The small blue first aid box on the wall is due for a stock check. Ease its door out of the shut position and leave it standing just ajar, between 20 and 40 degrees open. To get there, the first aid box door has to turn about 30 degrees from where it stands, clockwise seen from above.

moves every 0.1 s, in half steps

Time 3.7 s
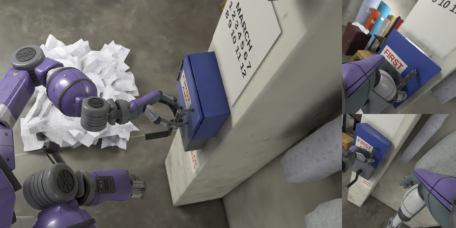C568 R493724292500600500598500519096t515488623i521606624m504606625r487607622e486692215 L534753345585533460457500410020t516471625i521435626m504436626r488435622e430768388

L509504495t499495500i500506500m500506500r500505500
L504502498t499494500i500506500m500506500r500505500
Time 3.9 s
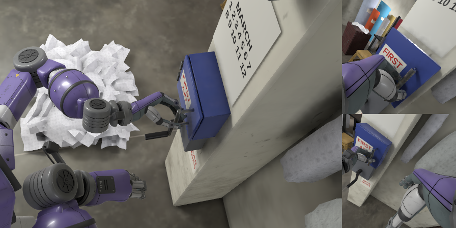C568 R493724292500600500598500519096t515488623i521606624m504606625r487607622e486692215 L534753345585533460457500410015t515469625i521438626m504439626r488437622e432769387

Lt500494500i500507500m500506500r500505500
L500500500t500494500i500506500m500506500r500505500
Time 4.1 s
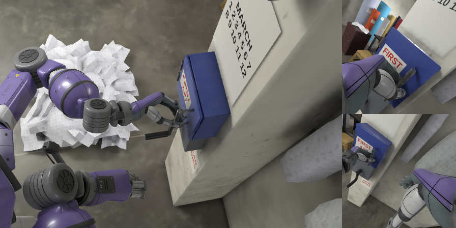C568 R493724292500600500598500519096t515488623i521606624m504606625r487607622e486692215 L535754345585533460457500410006t515464625i521443626m504443626r488441622e432769387

Lt500494500i500507500m500506500r500505500
Lt500494499i500506499m500505499r500501500
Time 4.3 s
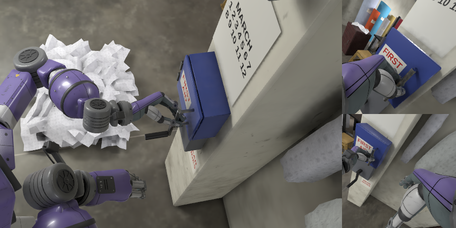C568 R493724292500600500598500519096t515488623i521606624m504606625r487607622e486692215 L535754345585533460457500410002t515462625i521445626m504445626r487442622e432769387

Lt501490496i500506497m500503498r500503499
L498500499500502500500t503474488i499513493m500507495r501505498
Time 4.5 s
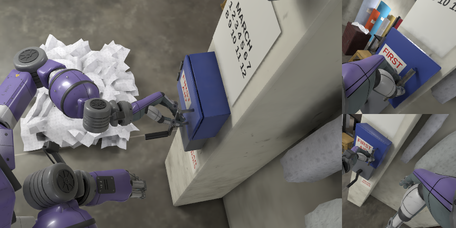C568 R493724292500600500598500519096t515488623i521606624m504606625r487607622e486692215 L535754345585533460457500410000t515460624i521449625m504446626r487442622e432769387

L497500500t505462478i498520489m501511493r501508497
L490500503500506500500t506461476i498520489m501513493r501509496
